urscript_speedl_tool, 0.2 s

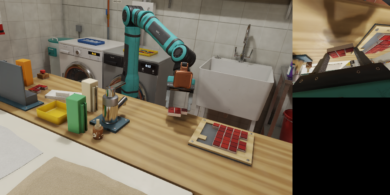R 160 377 797, -8 79 -61, 99 1 -12, 77. Camera 441, 3 40 92, 100 -8 0

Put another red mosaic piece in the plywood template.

speedl(in_tool([-0.031, 0.072, 0.022, -0.44, 0.00, -0.56]), a=5)
rq_move(99)
